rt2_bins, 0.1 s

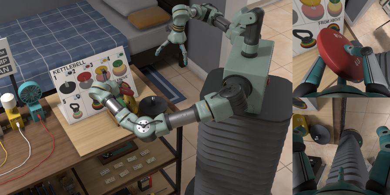R 418 -202 1091, 9 9 -99, -91 -41 -12, 142, tips 0 -94 139, 82 47 139, -81 47 139. L 623 93 1043, 5 -81 -58, -55 -51 66, 3, tips 0 15 144, -3 -9 145, -5 1 144. Base. Camera -57 1368 2202, 29 -70 -65, -94 -35 -4

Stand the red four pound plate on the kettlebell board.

0 132 140 129 125 131 130 0 128 128 128 128 128 128 128 128 128 119 123 129 118 136 129 197 128 128 128 128 128 128 128 128 128 128 128 128
